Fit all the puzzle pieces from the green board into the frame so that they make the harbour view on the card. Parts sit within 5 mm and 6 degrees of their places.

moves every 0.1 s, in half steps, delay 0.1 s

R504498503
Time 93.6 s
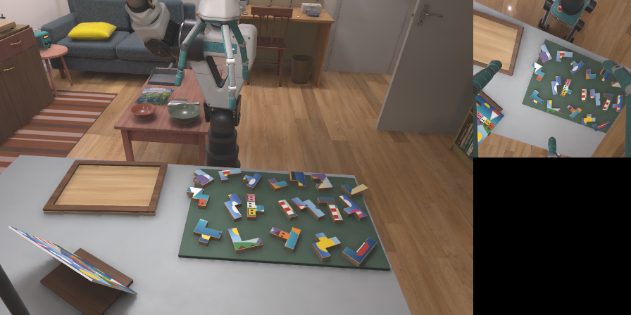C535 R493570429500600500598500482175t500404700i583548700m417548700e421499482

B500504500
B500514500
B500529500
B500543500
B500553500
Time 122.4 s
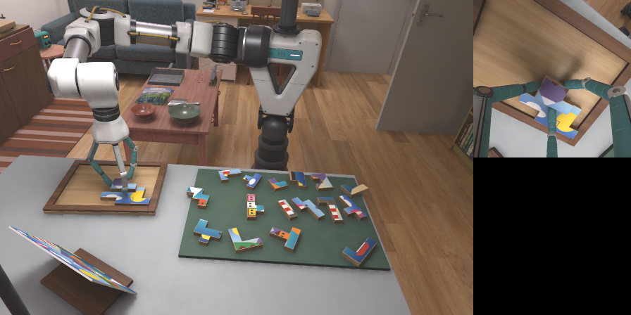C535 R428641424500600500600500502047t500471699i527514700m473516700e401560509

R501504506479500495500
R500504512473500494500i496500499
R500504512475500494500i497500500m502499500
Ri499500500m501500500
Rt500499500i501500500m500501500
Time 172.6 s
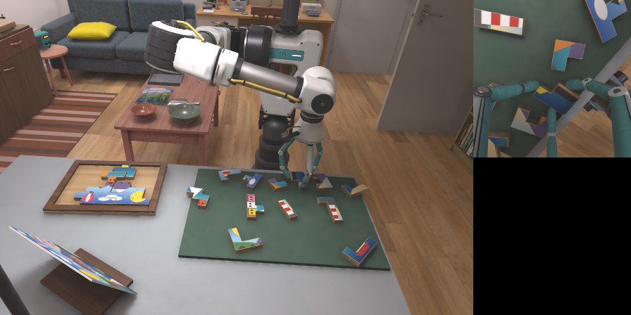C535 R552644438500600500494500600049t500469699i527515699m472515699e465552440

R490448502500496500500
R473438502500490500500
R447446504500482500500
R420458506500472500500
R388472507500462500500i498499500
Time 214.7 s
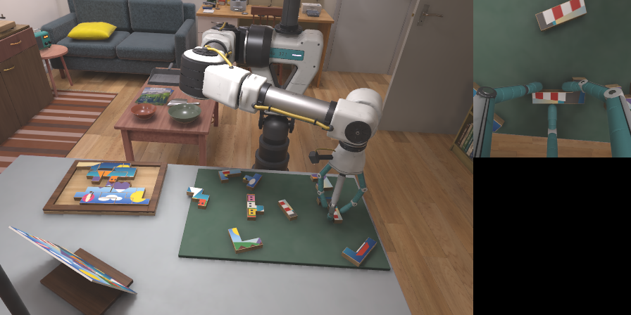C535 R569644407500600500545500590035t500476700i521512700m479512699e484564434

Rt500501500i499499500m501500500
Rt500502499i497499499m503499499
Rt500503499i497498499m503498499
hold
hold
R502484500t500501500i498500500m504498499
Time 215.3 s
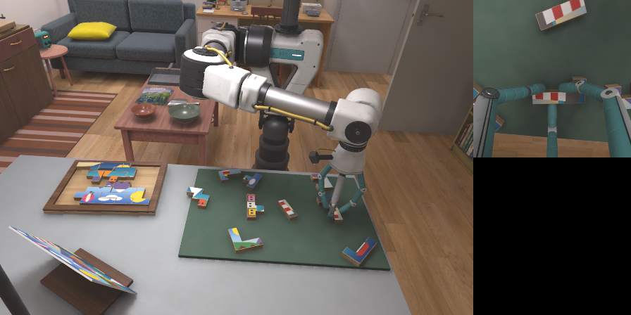C535 R569644407500600500545500590027t500481699i517509699m481511699e484564434

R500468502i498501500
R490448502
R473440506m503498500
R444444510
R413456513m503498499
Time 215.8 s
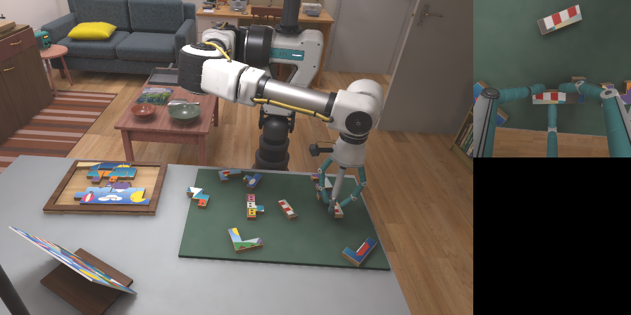C535 R567637408500600500545500590027t500481699i517509699m481511700e480560435

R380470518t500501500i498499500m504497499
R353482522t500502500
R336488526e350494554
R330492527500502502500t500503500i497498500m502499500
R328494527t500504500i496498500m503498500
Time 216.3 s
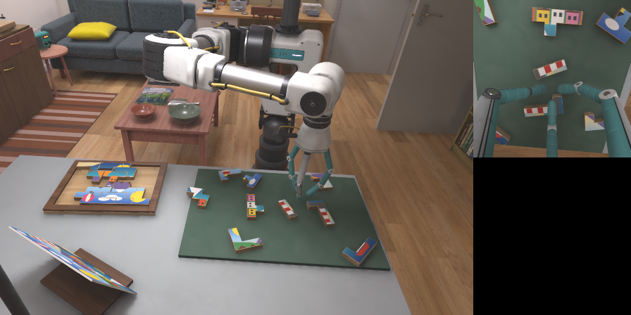C535 R544632411501600500545500590021t500483699i514509699m485508699e460558440

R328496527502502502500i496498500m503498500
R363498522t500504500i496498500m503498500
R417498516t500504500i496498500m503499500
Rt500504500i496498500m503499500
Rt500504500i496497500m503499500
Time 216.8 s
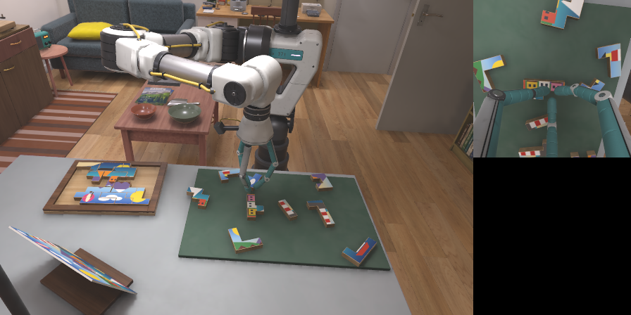C535 R514631415501600500545500589008t500489699i508505699m490506699e434559455

Rt500504500i496497500m503498500
Rt500504500i496497500m503498500
R504498503t500496500i504502500m498501501
R512502500500494500500t500490500i509505499m493504500
R527508498500486500500t500486500i514508499m488507500
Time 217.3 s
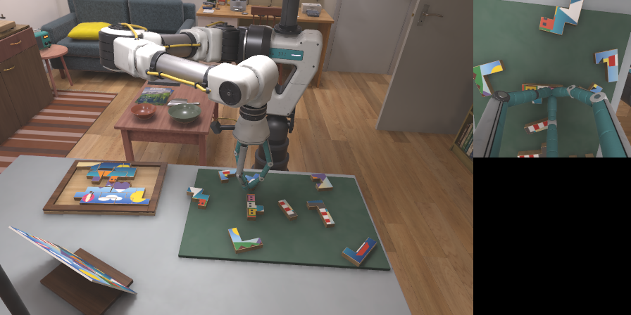C535 R513631415500600500545500589005t500491699i507504700m492505699e434559455

R549510495500470500500t500486500i514508500m487507500
R574508493500456500500
R603506489500440500500
R625504486498426500500
R642504485498416500500
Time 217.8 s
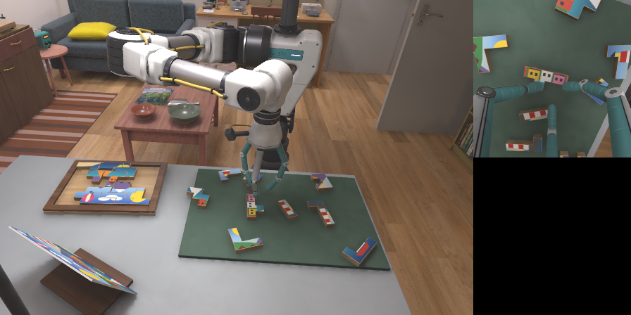C535 R525633414500600501521499598039t500474699i522513699m478513699e446560447

R648502484498412500500
R646504485498412500500
R638506484498416500500
R621510488498426498500
R600512491500440498500
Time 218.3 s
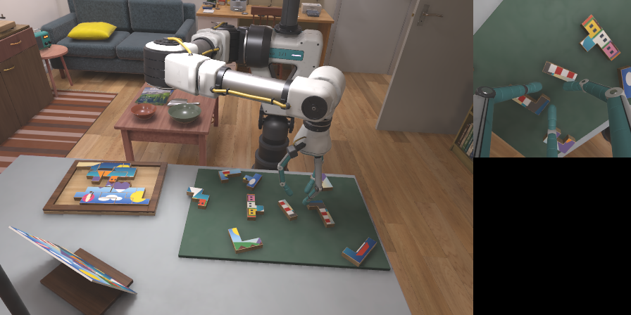C535 R553634410499600500463500593039t500474699i523513699m477513699e471562436

R574520493500456498500
R551524496498470500500
R529522498498482500500
hold
R506504501
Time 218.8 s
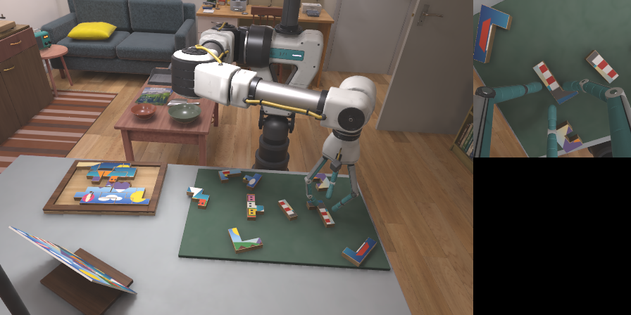C535 R565638409500600500441500580039t500474699i523513699m477513699e480565434

hold
hold
R502504502500496500500
R501512504500492500500
R502520502500492500500
R502522502500494500500
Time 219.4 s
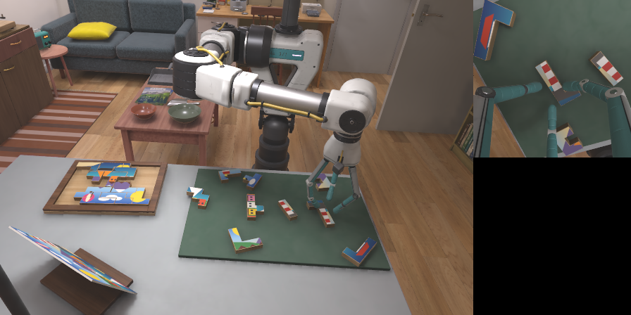C535 R565640409500600500437500578039t500474699i523513699m477513699e480566434

R502522502
R502518502
hold
hold
hold
